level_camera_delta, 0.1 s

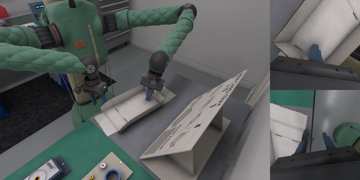R -186 559 545, 9 99 -12, -91 13 39, 51. L 59 570 591, -21 97 -15, -90 -13 42, 0. Base. Camera 585, -1 66 76, 100 2 0

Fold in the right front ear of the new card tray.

R527500484498500499499 L499505499500500500500 B500500500
